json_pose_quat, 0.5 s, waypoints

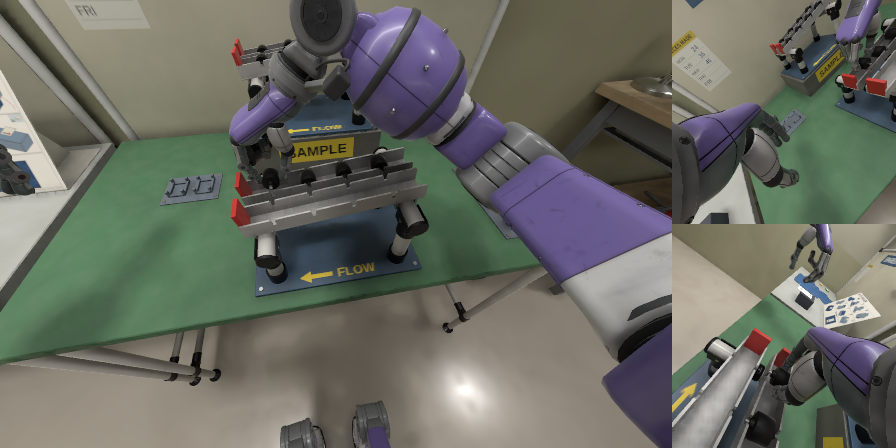R 481 35 1027, 0 0 -100, 3 100 0, 12, tips 15 28 124, 15 66 125, 7 45 63, -10 43 56. L 409 329 1097, 0 0 -100, -96 29 0, 46, tips 15 -16 124, 24 -77 125, 7 -77 126, -10 -40 66. Base. Head -11 52. Camera 168 -15 1277, 60 -12 -79, -20 -98 0
{"right": {"position": [0.481, 0.035, 1.027], "rotation": [0.000, 0.015, 1.000, 0.000], "gripper": 0.012, "thumb": [0.015, 0.028, 0.124], "index": [0.015, 0.066, 0.125], "middle": [0.007, 0.045, 0.063], "ring": [-0.010, 0.043, 0.056]}, "left": {"position": [0.409, 0.329, 1.097], "rotation": [0.001, 0.595, -0.803, 0.002], "gripper": 0.046, "thumb": [0.015, -0.016, 0.124], "index": [0.024, -0.077, 0.125], "middle": [0.007, -0.077, 0.126], "ring": [-0.010, -0.040, 0.066]}, "base": [0.000, 0.000, 0.000], "head": [-0.199, 0.913]}

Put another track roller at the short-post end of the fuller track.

{"right": {"position": [0.482, 0.035, 1.023], "rotation": [0.008, 0.015, 1.000, -0.002], "gripper": 0.000, "thumb": [0.016, 0.041, 0.121], "index": [0.017, 0.053, 0.122], "middle": [0.007, 0.045, 0.062]}, "left": {"position": [0.409, 0.330, 1.097], "thumb": [0.015, -0.017, 0.124], "index": [0.024, -0.076, 0.125], "middle": [0.007, -0.076, 0.125]}, "head": [-0.201, 0.913]}
